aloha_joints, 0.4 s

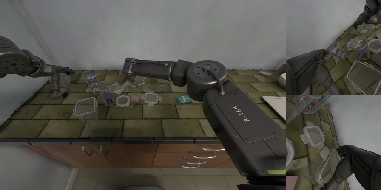R joints 97 -1 -108 60 64 -56 37, 663 59 75, 21 -31 -93, 85 52 2, 81, tips 12 -19 98, 17 100 98, 3 98 100, -11 95 99, -24 89 85. L joints 131 77 -117 119 80 -70 43, 484 328 195, 0 0 -100, -100 0 0, 81, tips 11 31 90, 18 -110 90, 3 -110 91, -11 -111 88, -26 -104 71. Torso joints 722. Base. Head 0 45. Camera 133 1 485, 71 0 -71, 0 -100 0
[2.294, 1.345, -2.036, 2.071, 1.391, -1.223, 0.754, 1.00, 0.011, 0.031, 0.090, 0.018, -0.110, 0.090, 0.003, -0.110, 0.091, -0.011, -0.111, 0.088, -0.026, -0.104, 0.071, 1.684, -0.015, -1.890, 1.055, 1.111, -0.973, 0.647, 1.00, 0.012, -0.019, 0.098, 0.017, 0.100, 0.098, 0.003, 0.098, 0.100, -0.011, 0.095, 0.099, -0.024, 0.089, 0.085, 0.722, 0.000, 0.000, 0.000, -0.003, 0.782]

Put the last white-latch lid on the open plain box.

[2.294, 1.346, -2.036, 2.070, 1.392, -1.224, 0.753, 1.00, 0.012, 0.031, 0.089, 0.018, -0.109, 0.090, 0.003, -0.111, 0.090, -0.011, -0.111, 0.087, -0.026, -0.105, 0.069, 1.686, -0.015, -1.888, 1.056, 1.111, -0.975, 0.646, 1.00, 0.013, -0.014, 0.100, 0.018, 0.088, 0.104, 0.003, 0.091, 0.102, -0.010, 0.092, 0.100, -0.024, 0.089, 0.085, 0.722, 0.000, 0.000, 0.000, -0.003, 0.782]
